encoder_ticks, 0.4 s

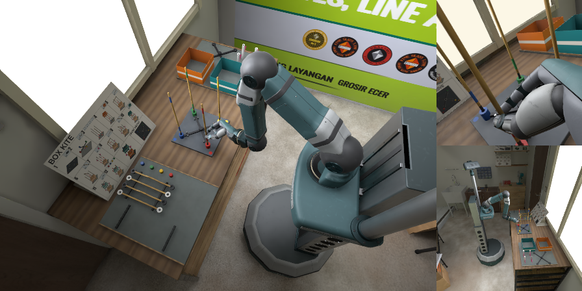R joints 19 54 138 -78 74, 523 -117 126, 82 34 -47, 36 -93 -4, 0, tips 15 36 124, 16 56 125, 6 41 63. Torso joints 698. Base. Camera 292 413 1076, 16 -45 -88, -96 -27 -3
2259,2661,3617,1159,2892,0,15,36,124,16,56,125,6,41,63,698,0,0,2048

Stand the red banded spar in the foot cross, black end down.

2258,2661,3618,1159,2892,7,15,30,124,15,63,125,6,42,69,698,0,0,2048
